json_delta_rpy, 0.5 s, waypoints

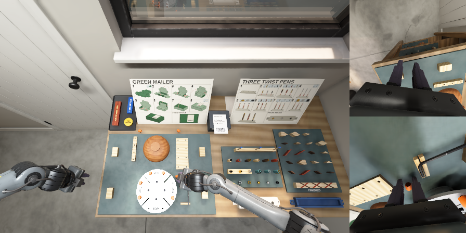R 226 -29 885, 9 33 -94, -96 27 0, 23. L 219 431 991, 0 0 -100, 92 -40 0, 27. Base. Head 0 69. Camera 216 0 1813, 36 0 -93, 0 -100 0

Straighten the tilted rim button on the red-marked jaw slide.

{"right": {"position": {"x": -0.2, "y": 0.7, "z": 3.5}, "rotation": {"roll": 0.0, "pitch": -0.1, "yaw": -0.1}, "grip": 0.00}, "left": {"position": {"x": 0.3, "y": 0.1, "z": -0.2}}}
